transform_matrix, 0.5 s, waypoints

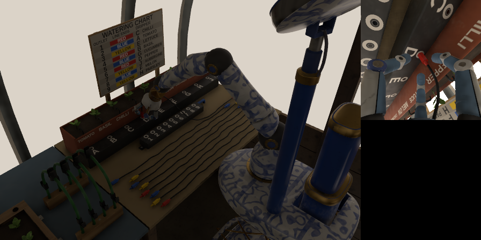R 671 96 102, 53 0 -85, 85 1 53, 45, tips 0 -30 147, 27 16 147, -27 16 147. Base. Camera -322 887 1037, 55 -57 -62, -73 -68 -1
matrix: -0.006 0.849 0.528 0.671 1.000 0.009 -0.003 0.096 -0.008 0.528 -0.849 0.102; gripper: 0.045; thumb: 0.000 -0.030 0.147; index: 0.027 0.016 0.147; middle: -0.027 0.016 0.147
base: 0.000 0.000 0.000

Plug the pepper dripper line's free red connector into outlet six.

matrix: -0.441 0.855 0.272 0.526 0.881 0.471 -0.052 0.038 -0.172 0.217 -0.961 0.141; index: 0.026 0.016 0.147; middle: -0.026 0.015 0.147
